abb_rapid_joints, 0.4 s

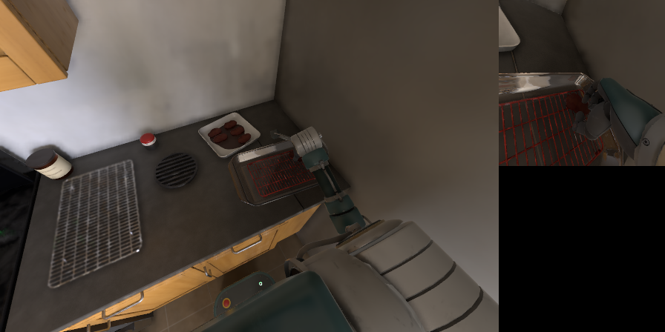R joints -1 29 11 112 3 -88 46, 456 -412 960, 0 0 -100, 65 -76 0, 10, tips 18 29 107, 18 65 108, 7 43 74, -10 40 66, -21 39 59. Torso joints 841. Base. Head -25 55. Camera 117 -36 1552, 52 -24 -82, -42 -91 0
MoveAbsJ [-1.1,29.2,11.1,111.5,3.3,-87.6,45.6], vmax, fine, tool0;
g_MoveTo 10.1;
Set_thumb [17.9,28.9,106.6];
Set_index [17.6,64.6,107.6];
Set_middle [6.5,43.3,74.0];
Set_ring [-10.2,40.4,65.5];
Set_little [-21.3,38.6,59.4];
Set_torso [841.3];
Set_base [0.0,0.0,0.0];
Set_head [-25.0,55.0];

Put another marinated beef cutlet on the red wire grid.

MoveAbsJ [12.5,25.8,0.8,107.1,-1.9,-94.0,46.9], vmax, fine, tool0;
g_MoveTo 9.9;
Set_thumb [17.0,29.5,106.3];
Set_index [17.5,64.6,107.5];
Set_middle [6.5,43.5,74.8];
Set_ring [-10.3,40.5,65.6];
Set_little [-20.9,38.6,59.4];
Set_base [-0.2,0.2,0.0];
Set_head [-25.0,54.9];
